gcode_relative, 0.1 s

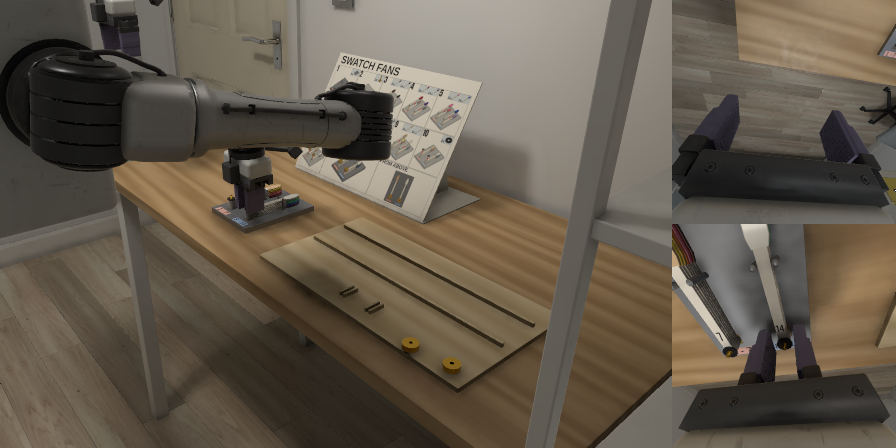R 409 70 46, 1 0 -100, 1 -100 0, 24. L 332 443 304, 0 0 -100, 0 -100 0, 94. Base. Camera -146 -890 538, 56 70 -44, 78 -63 0

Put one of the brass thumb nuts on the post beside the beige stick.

T1 G91 G1 X0.0 Y0.0 Z5.0 A0.0 B0.0 C0.0 S30.5
